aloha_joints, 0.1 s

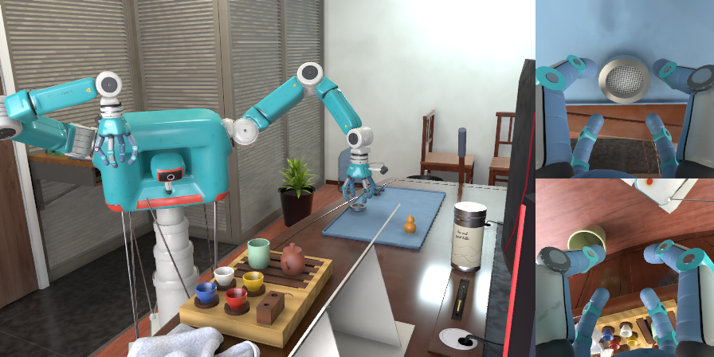R joints 106 56 -55 122 121 -101 20, 310 -137 280, -1 0 -100, 24 97 0, 51, tips 0 -32 123, 32 0 123, 0 32 123, -32 0 123. L joints 25 130 -70 107 -52 45 -23, 213 650 56, -1 0 -100, 100 3 -1, 69, tips 0 41 123, 41 0 123, 0 -41 123, -41 0 123. Torso joints 328. Base. Camera 1653 -46 564, -93 24 -26, 26 97 -3
[0.438, 2.267, -1.227, 1.861, -0.907, 0.783, -0.400, 0.54, 0.000, 0.041, 0.123, 0.041, 0.000, 0.123, 0.000, -0.041, 0.123, -0.041, 0.000, 0.123, 1.842, 0.972, -0.964, 2.126, 2.120, -1.771, 0.341, 0.40, 0.000, -0.032, 0.123, 0.032, 0.000, 0.123, 0.000, 0.032, 0.123, -0.032, 0.000, 0.123, 0.328, 0.000, 0.000, 0.000]

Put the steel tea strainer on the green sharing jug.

[0.424, 2.244, -1.231, 1.861, -0.924, 0.758, -0.387, 0.54, 0.000, 0.041, 0.123, 0.041, 0.000, 0.123, 0.000, -0.041, 0.123, -0.041, 0.000, 0.123, 1.842, 0.972, -0.964, 2.125, 2.120, -1.771, 0.341, 0.41, 0.000, -0.032, 0.124, 0.032, 0.000, 0.123, 0.000, 0.032, 0.123, -0.032, 0.000, 0.123, 0.328, 0.000, 0.000, 0.000]
